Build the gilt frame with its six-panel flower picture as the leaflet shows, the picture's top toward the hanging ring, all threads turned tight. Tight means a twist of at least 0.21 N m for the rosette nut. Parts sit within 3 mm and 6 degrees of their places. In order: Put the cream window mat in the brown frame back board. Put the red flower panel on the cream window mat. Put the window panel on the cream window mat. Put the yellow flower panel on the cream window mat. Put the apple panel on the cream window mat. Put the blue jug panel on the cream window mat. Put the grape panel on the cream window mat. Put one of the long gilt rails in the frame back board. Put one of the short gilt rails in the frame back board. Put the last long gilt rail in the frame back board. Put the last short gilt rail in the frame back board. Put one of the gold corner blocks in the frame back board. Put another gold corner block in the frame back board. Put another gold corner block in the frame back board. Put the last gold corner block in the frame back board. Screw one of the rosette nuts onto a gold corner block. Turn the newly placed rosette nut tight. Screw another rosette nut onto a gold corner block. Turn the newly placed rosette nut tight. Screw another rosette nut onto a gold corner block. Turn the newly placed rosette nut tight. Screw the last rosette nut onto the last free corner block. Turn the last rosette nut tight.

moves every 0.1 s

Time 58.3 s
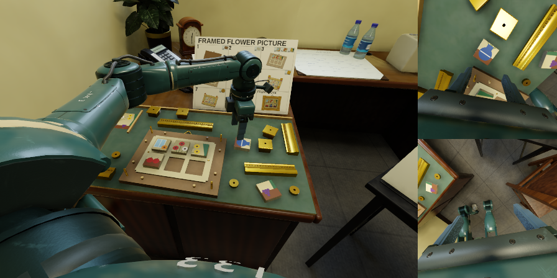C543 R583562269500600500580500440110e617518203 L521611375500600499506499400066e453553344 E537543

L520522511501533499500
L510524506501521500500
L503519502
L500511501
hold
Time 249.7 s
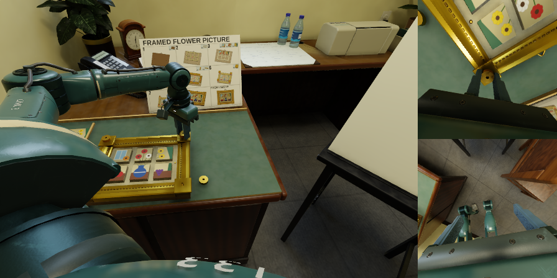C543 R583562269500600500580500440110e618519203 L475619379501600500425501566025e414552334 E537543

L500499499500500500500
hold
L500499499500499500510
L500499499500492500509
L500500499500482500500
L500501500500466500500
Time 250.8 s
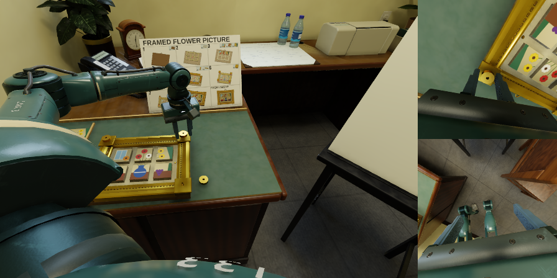C543 R583562269500600500580500440110e618519203 L475619378501600500410501456034e414553334 E537543

L499500500500443500500
L499500500500443500500
L500500500500442500500
L500500500500442500500
L500500500500442500500
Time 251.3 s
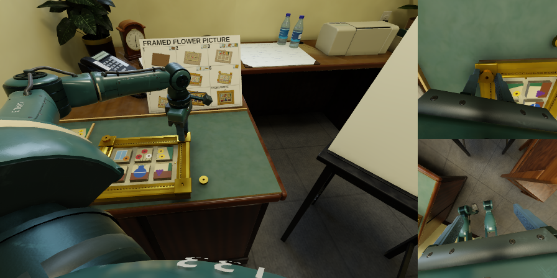C543 R583563269500600500580500440110e618519203 L475619378501600500491501400034e414554333 E537543

L500500500499442500500e500499500
L500500500500443499500
L500500500500443500500
L500500500500442500500
L501500500500442500500
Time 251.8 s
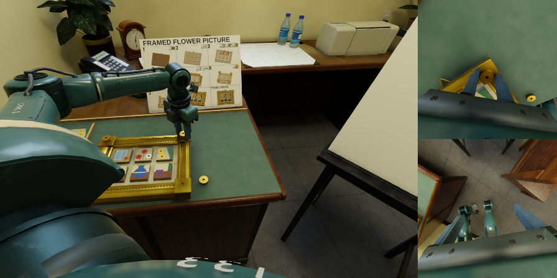C543 R583562269500600500580500440110e618519203 L475620378501600500581499441034e414554333 E537543

L500500500500442500500e501498501
L500500500500443500500
L500500501500443499500
L500500500500442499500
L500500500500442500500
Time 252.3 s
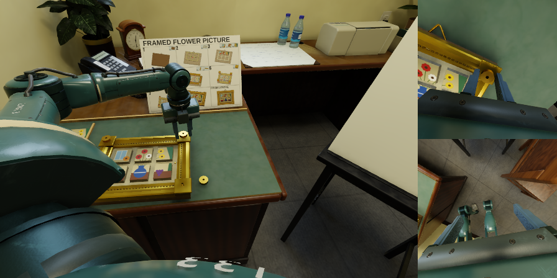C543 R583563269500600500580500440110e618519203 L475620378501600500592499539034e414554333 E537543

L500500500500442500500
L500500500500443500500
L500500500500443500500e498498499
L500500500500443500500
L500500500500447500466
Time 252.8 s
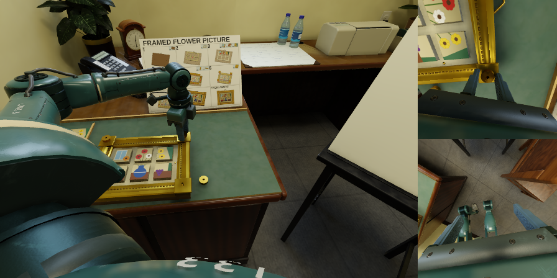C543 R583562269500600500580500440110e618519203 L475619379501600500515500599034e414554333 E537543

L500500500500472500500
L500500500500503500500
L500500499500532500500
L500500499500549500500
L500500499500557500500
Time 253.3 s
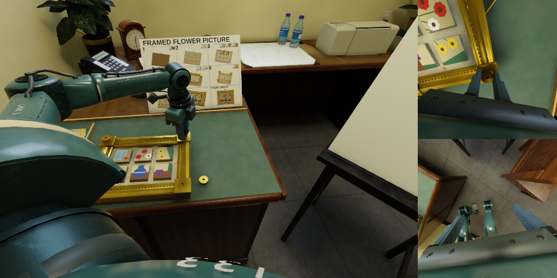C543 R583562269500600500580500440110e618519203 L475619378501600500547499589025e414555333 E537543

L500500499500558500500
L500500500500558500500e500495501
L500500500500558500500
L500500500500558500500
L500500500500557500500
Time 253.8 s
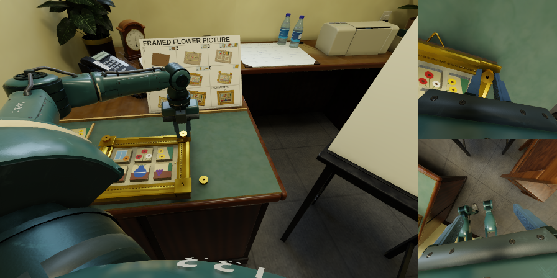C543 R583562269500600500580500440110e618519203 L475620378501600500600499505025e414554333 E537543

L500500500500557500500
L500500500500558500500
L501500500500558500500
L501499500500558500500
L501499500500558500500e501498501
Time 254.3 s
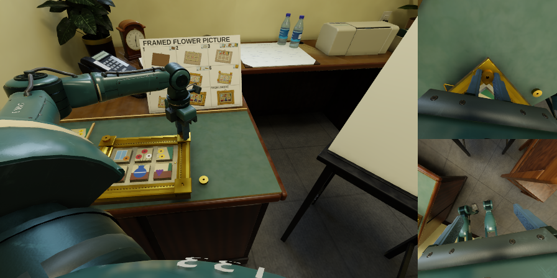C543 R583562269500600500580500440110e618519203 L475620378501600500556499417025e414554333 E537543

L501499500500558500500
L501499499500558500500
L501499499501557500500
L501499499500557500500
L501499499500558500500e501497501
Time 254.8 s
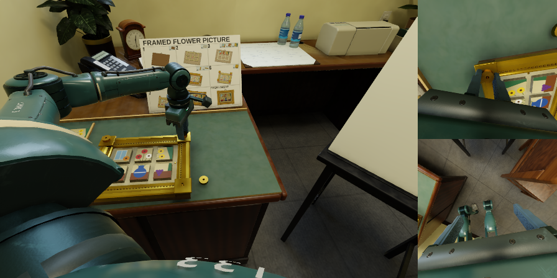C543 R583562269500600500580500440110e618519203 L474620378501600500458500409025e414554333 E537543

L501499499500558500500
L501499499500558500500
L501499499500558500500
L501499499500558500500
L501499499500558500500
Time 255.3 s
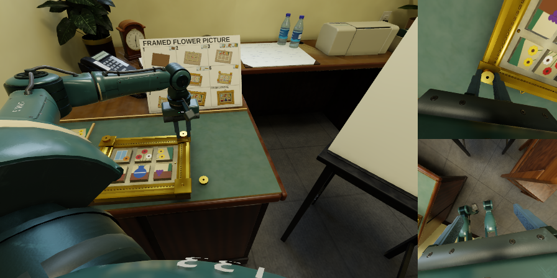C543 R583563269500600500580500440110e618519203 L475620379501600500401501490025e414553334 E537543

L500499499500558500500e499496500
L500499499500558500500
L500499499500554500500
L500499499500535500500
hold
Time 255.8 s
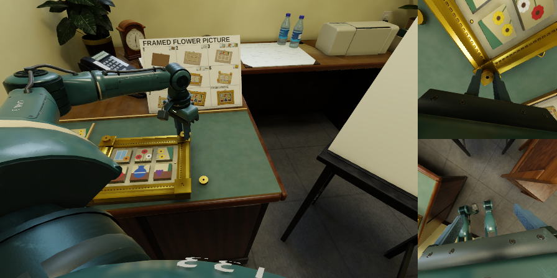C543 R583563269500600500580500440110e618519203 L475620379501600500425501566025e414553334 E537543

hold
L500499499
L500499499500499500510
L500499499500492500509
L500499498500482500500
L499500499500466500500
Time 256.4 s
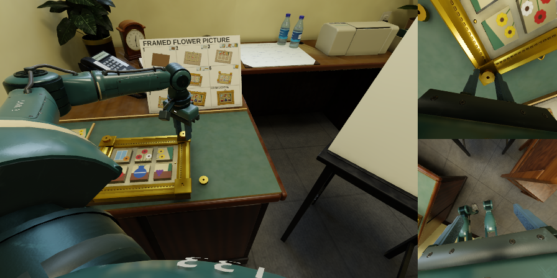C543 R583563269500600500580500440110e618519203 L475620378501600500418501557034e414553334 E537543

L499500500500451500500
L500500500500444500500
L500500500500443500500e499497500
L500500500500442500500
L500500501500442500500
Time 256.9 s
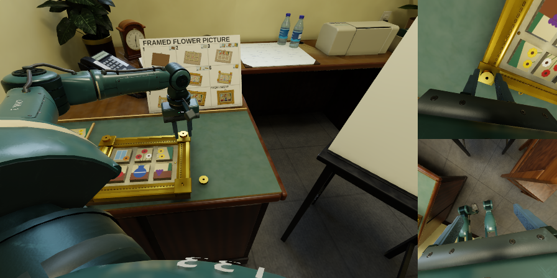C543 R583562269500600500580500440110e618519203 L475619378501600500406501467034e414552334 E537543

L500501500500442500500
L500500500500442500500
L500499500500443500500
L500500500500443500500
L500501500500442500500
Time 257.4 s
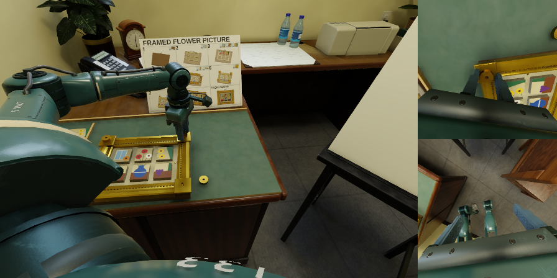C543 R583562269500600500580500440110e618519203 L475619378501600500480500402034e414553333 E537543

L500500500500442500500e500498500
L500500500500443500500
L500500500500442500500
L500500500500442500500
L500500500500443499500
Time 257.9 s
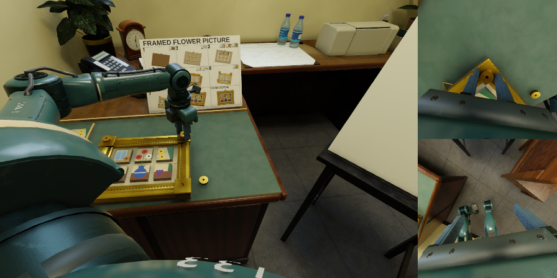C543 R583563269500600500580500440110e618519203 L475620378501600500574500433034e414554333 E537543

L500500500500443499500
L500500500500442500500
L500500500499442500500e501499501
L500500500500443500500
L500499500500443500500
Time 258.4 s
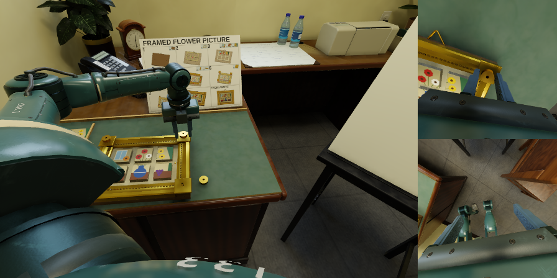C543 R583562269500600500580500440110e618519203 L475619378501600500596499529034e414554333 E537543

L500500500500442500500
L500500500500442500500
L500500500500442500500e498498499
L500500500500443500500
L500500500500448500466
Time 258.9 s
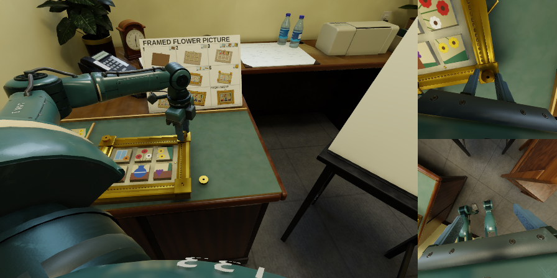C543 R583562269500600500580500440110e618519203 L475619378501600500525500597034e414554333 E537543

L500500500500473500500
L500500500500503500500
L500500499500532500500
L500500499500549500500
L500500499500556500500
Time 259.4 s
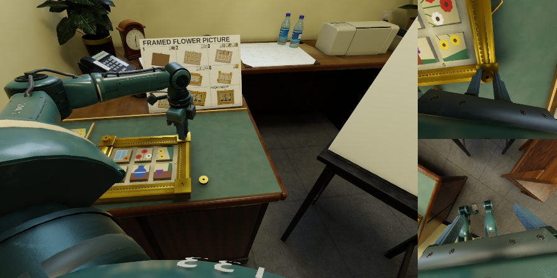C543 R583562269500600500580500440110e618519203 L475619378501600500537500593025e414555333 E537543

L500500499500558500500
L500500499500558500500e499496500
L500500499500558500500
L500500499500558500500
L500500499500558500500
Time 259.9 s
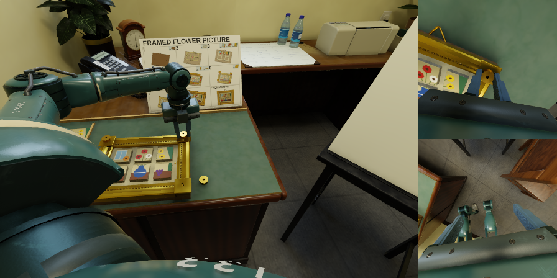C543 R583562269500600500580500440110e618519203 L475619378501600500599499516025e414554333 E537543

L500500499500558500500
L500500499500558500500
L500500499500558500500
L500500499500558500500e499496500
L500500499500558500500
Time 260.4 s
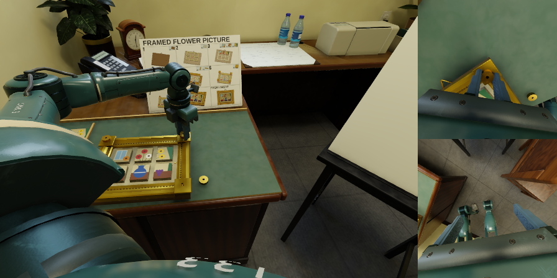C543 R583562269500600500580500440110e618519203 L475619378501600500565499424025e414554333 E537543

L500500499500558500500
L500500499500558500500
L500500499500559500500
L500500499500559500500
L500500499500558500500
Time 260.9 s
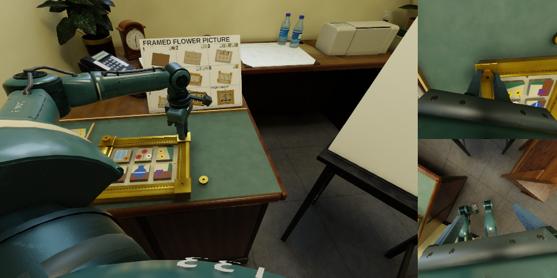C543 R583562269500600500580500440110e618519203 L475620378501600500467500406025e414554333 E537543

L500500499500558500500e499496500
L500500499500558500500
L500500499500558500500
L500500499500558500500
L500499499500558500500
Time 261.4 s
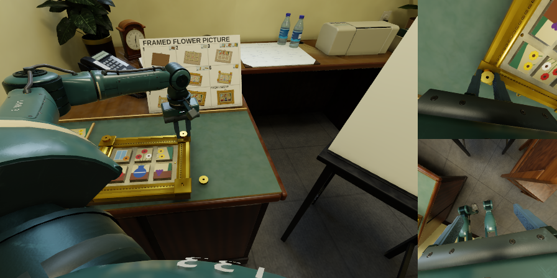C543 R583562269500600500580500440110e618519203 L475619378501600500402501479025e414553334 E537543

L500499499500558500500
L500499499500558500500
L500499499500554500500
L500499499500535500500
L500499499500514500500
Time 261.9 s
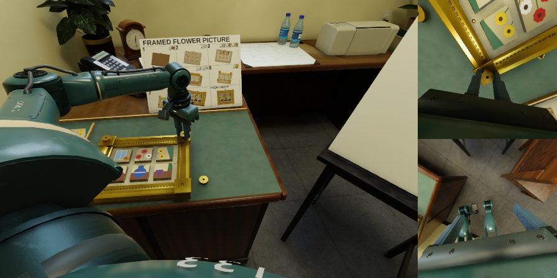C543 R583562269500600500580500440110e618519203 L475619378501600500423501564025e414553333 E537543

hold
hold
L500500498500492500510e499496500
L500500498500482500509
L500500499500466500500
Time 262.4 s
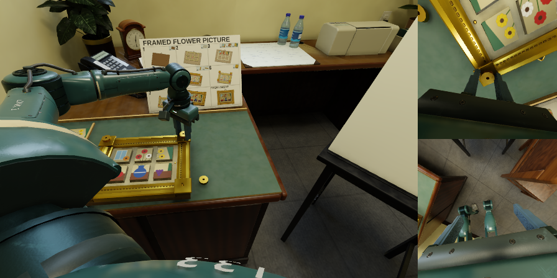C543 R583562269500600500580500440110e618519203 L475619378501600500418501557034e414552334 E537543

L500500500500452500500
L500500500500444500500
L500500500500442500500
L500500500500442500500
L500500501500442500500e500499500
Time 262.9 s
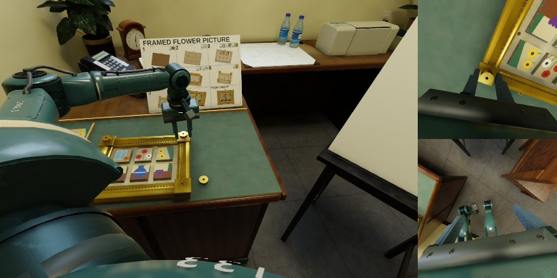C543 R583562269500600500580500440110e618519203 L475620378501600500406501466034e414553333 E537543

L500500500500443500500
L500500500500443500500
L500500500500442500500
L500500500500442500500
L500500500500442500500
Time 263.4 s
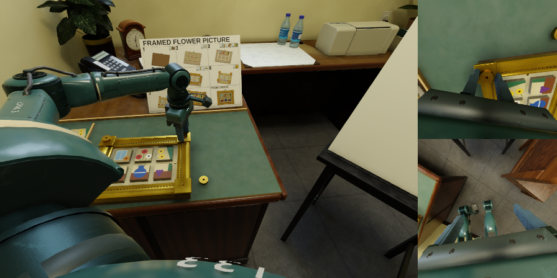C543 R583563269500600500580500440110e618519203 L475620378501600500480501402034e414554333 E537543

L500500500500443500500e501498501
L500500500500443500500
L500500500500442500500
L500500500499442500500
L500500500500442499500
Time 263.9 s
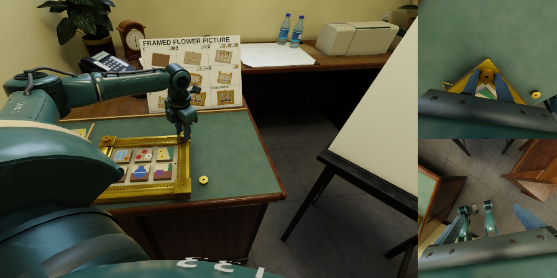C543 R583563269500600500580500440110e618519203 L475620378501600500574499433034e414554333 E537543

L500500500500443500500
L500500500500443500500e501499501
L500500500500442500500
L500500500500442500500
L500500500500443500500
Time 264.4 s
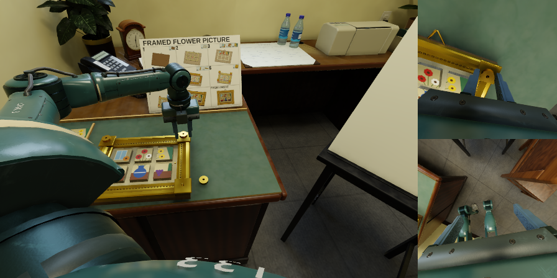C543 R583562269500600500580500440110e618519203 L475620378501600500596499529034e414554333 E537543

L500500500500443499500
L500500500500442499500
L500500500500442500500e501498501
L500500500500442500500
L500500500500448500466
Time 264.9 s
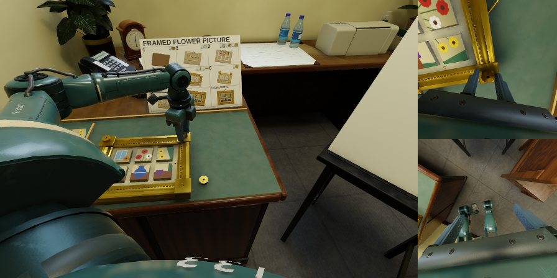C543 R583563269500600500580500440110e618519203 L475620378501600500525500597034e414554333 E537543

L500500500500473500500
L500500499500503500500
L499500499500532500500
L499500499500549500500
L499500499500557501500
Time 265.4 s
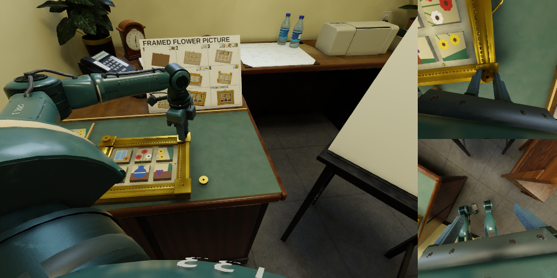C543 R583563269500600500580500440110e618519203 L475620378502600500537499593026e413555333 E537543

L499500499500559501500
L500500499500559500500
L500500499500558500500e500496501
L500500499500558500500
L500500500500558501500
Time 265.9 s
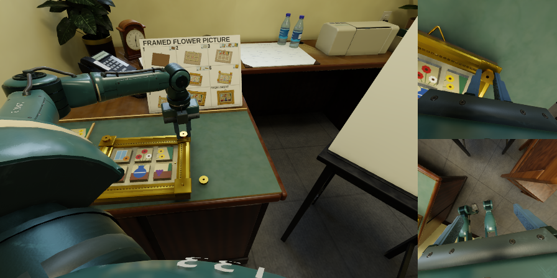C543 R583562269500600500580500440110e618519203 L475620378502600501599498515026e413554333 E537543

L500500500500558501500
L500500500500558500500
L500500500500558500500
L500500499500558500500
L501500499500558500500e501497501
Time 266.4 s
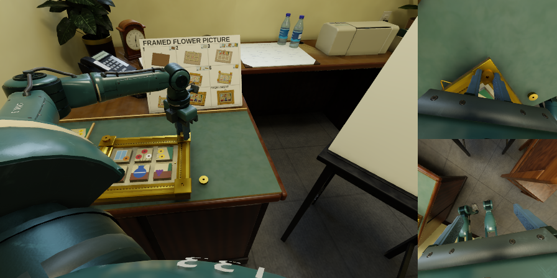C543 R583562269500600500580500440110e618519203 L474620378502600500564499423026e413554333 E537543

L501500499500558500500
L501500499500558500500
L501500499500558500500
L501500499500558500500
L500500499500557500500
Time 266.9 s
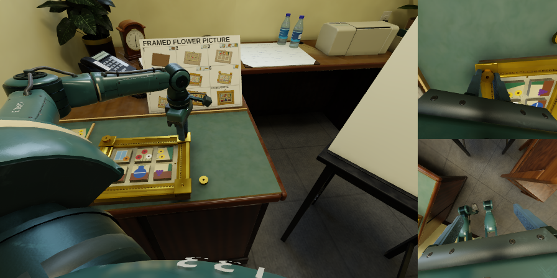C543 R583563269500600500580500440110e618519203 L475620378502600500467500406025e414554333 E537543

L500500499500552500500
L500500499500546500500e500496501
L501500499501544500500
L500500499501544500500
L500500499500544500500
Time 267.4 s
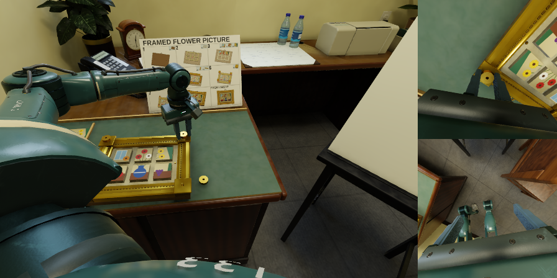C543 R583562269500600500580500440110e618519203 L475620378501600500408501461027e414553334 E537543

L500500500500543500500
L500500500500543500500
L500500500500540500500
L500500500500525500500
L501500500500511500500
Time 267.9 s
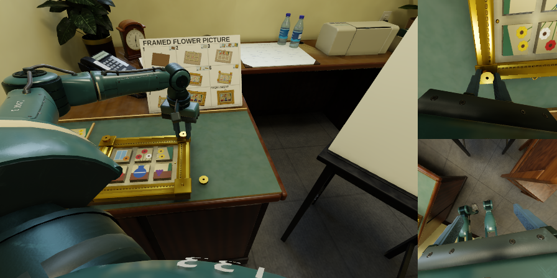C543 R583562269500600500580500440110e618519203 L475620378501600500403501525027e414553334 E537543

hold
hold
L501500500500501500510
hold
hold
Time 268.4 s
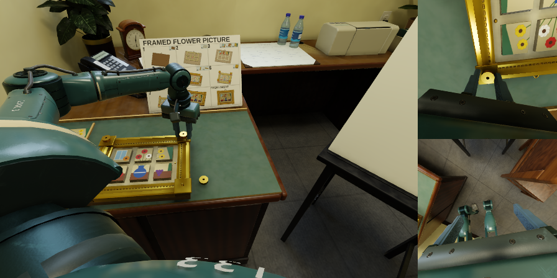C543 R583562269500600500580500440110e618519203 L475620378501600500404501528036e414553334 E537543

hold
hold
hold
L499489500
L499479500
L500476500
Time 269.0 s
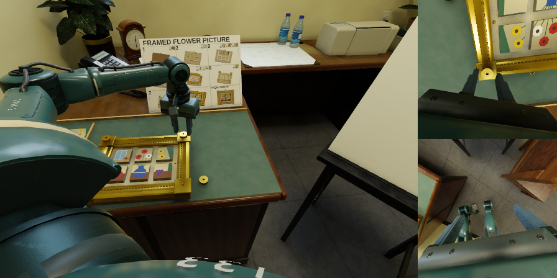C543 R583562269500600500580500440110e618519203 L475614378501600500404501528036e413552333 E537543

L501481500
L500489500
L500496500
hold
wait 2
B500500501
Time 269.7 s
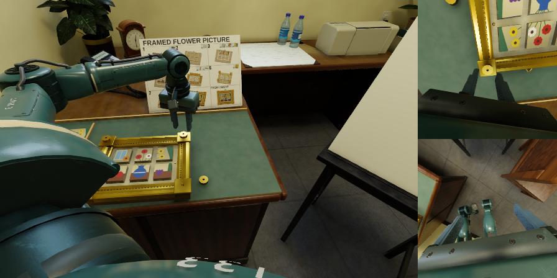C543 R583562269500600500580500440110e618519203 L475610378501600500404501528036e413551333 E537543

B501499508
B501498521
B502497537
B504496551
B505495562
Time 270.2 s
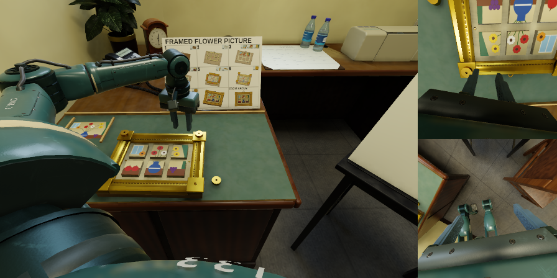C543 R583562269500600500580500440110e617519200 L475610378501600500404501528036e415551335 E537543

B505494570
B505494575
B506494576
B506494572
B505494566
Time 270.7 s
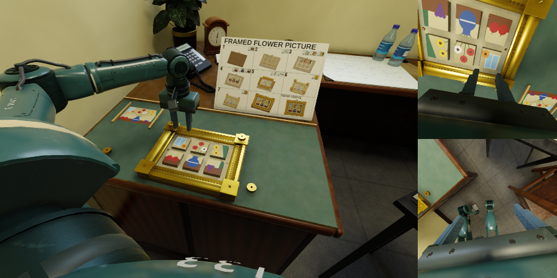C543 R583562269500600499580500440110e617519200 L475610378501600500404501528036e415551335 E537543

B504495557
B503496545
B502498530
B501499514
hold
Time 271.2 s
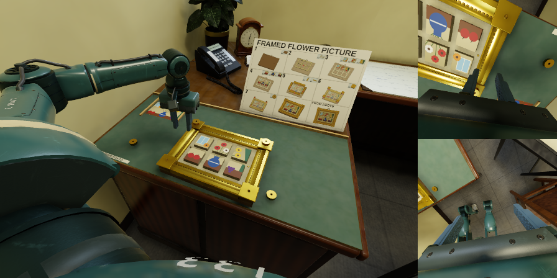C543 R583562269500600500580500440110e618519203 L475610378501600500404501528036e413551333 E537543

hold
hold
hold
L508500494500496500505
L517500486500492500500
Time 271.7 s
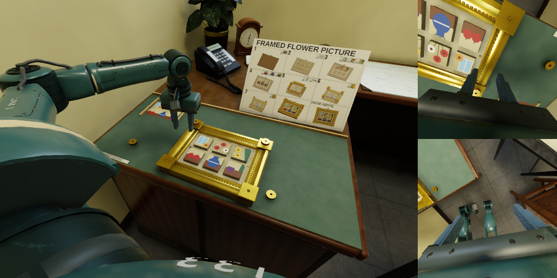C543 R583562269500600500580500440110e618519203 L477610376501600500403501525041e413551334 E537543

L528500478500487500500
L534500474500483500500
L539500470500481500500
L541500469500480500500
L541501468500479500500
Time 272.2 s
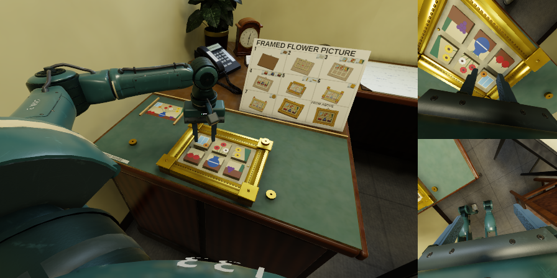C543 R583562269500600500580500440110e618519203 L495610362501600500400501493041e421554337 E537543

L541501468500479500500e529506510
L541500467500479500500
L542499467500479500500
L541500468500479500500
L541501468500479500500
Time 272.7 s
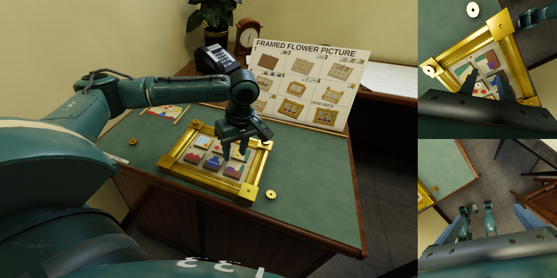C543 R583562269500600500580500440110e618519203 L516610345500600500410500457041e438558342 E537543

L541501468500479500500
L542501468500479500500
L541502468500480500500e543505499
L538505469500480500500
L529513477500483500500
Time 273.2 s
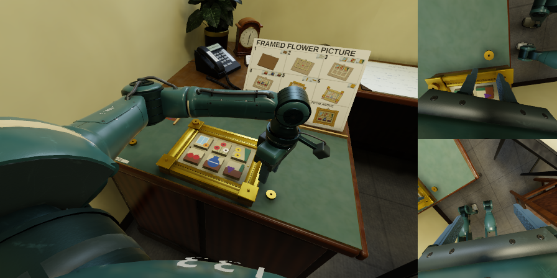C543 R583562269500600500580500440110e618519203 L537612328500600500431500428041e461562342 E537543

L519522486500486500500
L508524494500492499500
L503518498500497499500
L500509499
hold
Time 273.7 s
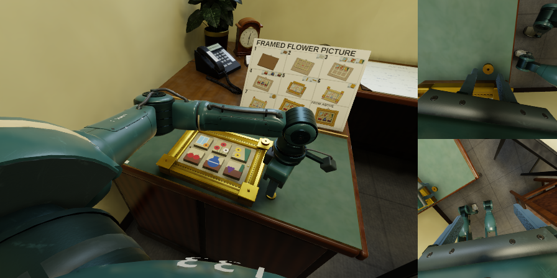C543 R583562269500600500580500440110e618519203 L540620325500600500438500421041e466567339 E537543

L500501500
hold
L500501500
L500507499
L499514499499499499500
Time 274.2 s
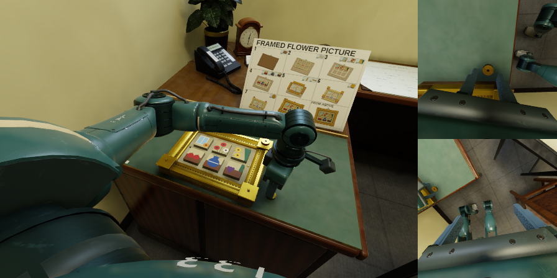C543 R583562269500600500580500440110e618519203 L540622325500600500438500421041e466568339 E537543

L499517499
L500516500
L501514500
L500513500
hold
